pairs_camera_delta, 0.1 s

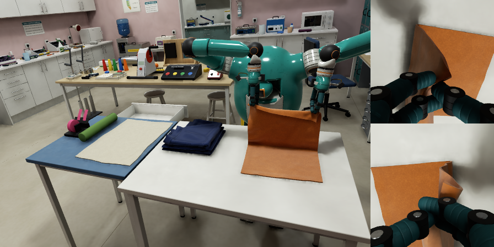R 315 -94 1171, 6 95 31, 38 -31 87, 0, tips 0 0 143, 12 -5 141, -12 9 146. L 557 -58 1091, -7 94 34, -24 32 -92, 0, tips 0 8 144, 12 -4 146, -12 8 142. Base. Camera 1476, -10 -90 -41

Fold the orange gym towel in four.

R: position x=-6 y=+22 z=-11 rotation rx=+0.8 ry=+0.2 rz=-0.7 thumb thumb_x=+0 thumb_y=+25 thumb_z=-19 index index_x=+0 index_y=-12 index_z=-8 middle middle_x=+0 middle_y=-25 middle_z=-13 | L: position x=-5 y=+19 z=-10 rotation rx=+0.7 ry=-0.7 rz=-1.1 thumb thumb_x=+0 thumb_y=-29 thumb_z=-20 index index_x=+0 index_y=+25 index_z=-15 middle middle_x=+0 middle_y=+14 middle_z=-10 | base forward=+0 left=+0 turn_left=+0.0
